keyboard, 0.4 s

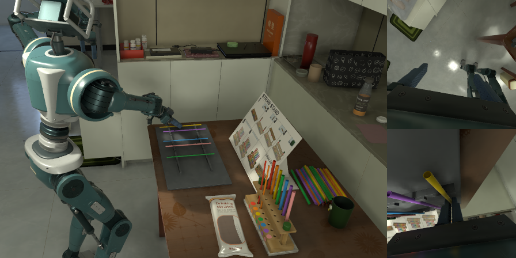R -31 980 1641, 75 65 15, -20 1 98, 5. L -518 670 1821, 0 100 0, 66 0 -75, 110. Base. Camera 1766, 2 52 85, 100 -4 0

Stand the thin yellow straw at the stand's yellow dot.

R> d1 r19 s3 i1 e1 j1 x5
